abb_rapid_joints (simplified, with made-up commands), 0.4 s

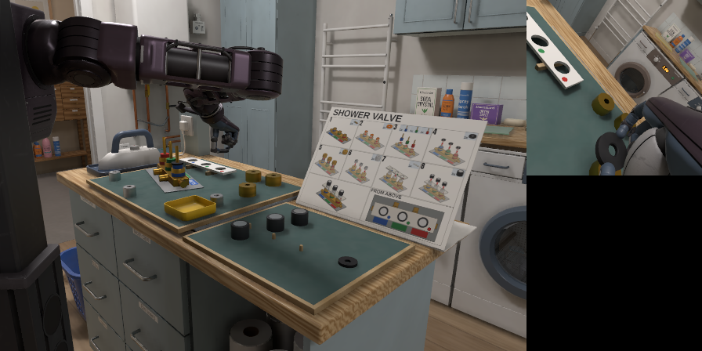R joints 57 79 -70 118 -139 76 -95, 449 -376 135, 0 0 -100, 78 -63 0, 19, tips 13 18 90, 14 61 91, 6 38 54, -8 35 48, -18 35 43. Torso joints 712. Base. Camera -652 -417 372, 96 -6 -27, -7 -100 0
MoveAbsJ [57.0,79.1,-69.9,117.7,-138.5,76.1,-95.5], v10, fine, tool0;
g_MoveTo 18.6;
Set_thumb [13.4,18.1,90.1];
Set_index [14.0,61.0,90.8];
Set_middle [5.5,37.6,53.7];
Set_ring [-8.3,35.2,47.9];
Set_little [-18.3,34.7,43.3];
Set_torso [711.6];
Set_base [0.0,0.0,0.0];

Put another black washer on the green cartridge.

MoveAbsJ [69.4,64.7,-76.8,109.0,-135.7,75.7,-104.7], v300, fine, tool0;
g_MoveTo 3.7;
Set_thumb [13.5,21.9,90.1];
Set_index [14.7,56.5,89.3];
Set_middle [5.6,37.7,53.6];
Set_ring [-8.4,34.7,48.2];
Set_little [-18.0,34.8,43.3];
